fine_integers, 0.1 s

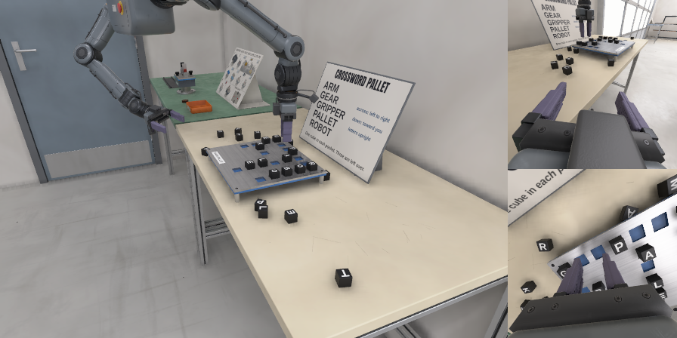R 221 -645 926, 0 0 -100, -54 -84 0, 38. L 1 -183 894, 34 -92 -18, -93 -31 -18, 94. Base. Camera -478 -1437 1324, 52 73 -45, 81 -58 -2
22124,-64497,92624,-30143,8789,-50,3777,86,-18296,89372,15450,-12974,14686,9400,0,0,0

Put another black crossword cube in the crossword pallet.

26161,-60992,91879,-29791,9969,-54,3777,83,-18299,89378,15445,-12977,14683,9400,1,-6,0
